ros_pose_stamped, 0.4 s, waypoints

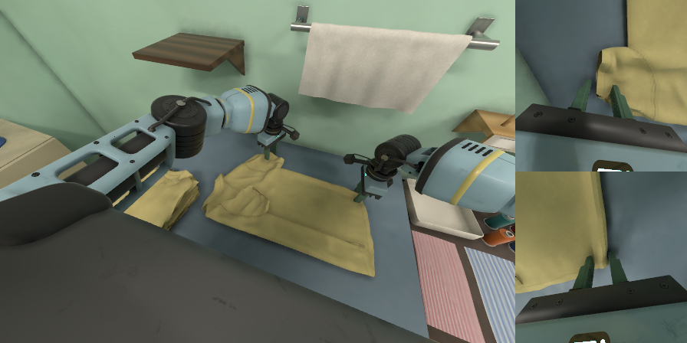R 577 -191 15, 0 0 -100, 100 1 0, 27. L 660 146 15, 0 -1 -100, -91 41 0, 36. Base. Head 20 52. Camera 177 26 523, 58 21 -78, 35 -94 0
right_pose: {position: {x: 0.5773, y: -0.1912, z: 0.0146}, orientation: {x: -0.702, y: -0.712, z: 0.000, w: 0.000}}
right_gripper: {position: 0.0271}
left_pose: {position: {x: 0.6596, y: 0.1463, z: 0.0153}, orientation: {x: 0.542, y: -0.840, z: 0.001, w: 0.003}}
left_gripper: {position: 0.0360}
base: {forward: 0.0000, left: 0.0000, turn_left: 0.000}
head: {pan: 0.353, tilt: 0.900}

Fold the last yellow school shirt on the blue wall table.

right_pose: {position: {x: 0.5764, y: -0.1915, z: 0.0123}, orientation: {x: -0.702, y: -0.712, z: 0.000, w: 0.000}}
left_pose: {position: {x: 0.6581, y: 0.1462, z: 0.0128}, orientation: {x: 0.542, y: -0.840, z: 0.001, w: 0.003}}
base: {forward: 0.0001, left: 0.0001, turn_left: 0.000}
head: {pan: 0.351, tilt: 0.898}
